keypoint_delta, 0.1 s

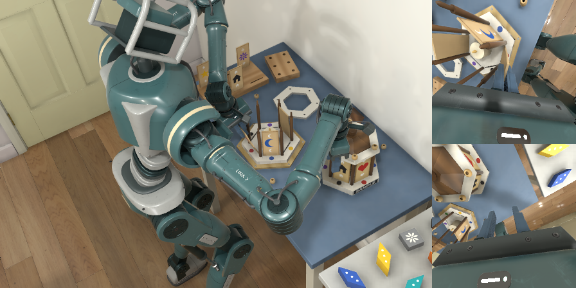R 183 1171 947, 0 100 0, 14 0 -99, 36. L -65 1292 1194, 28 96 8, -84 28 -47, 4. Base. Camera 1413, -9 74 66, 99 12 0

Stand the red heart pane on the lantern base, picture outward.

R500500500 L513497507488501497481506493 B500500500
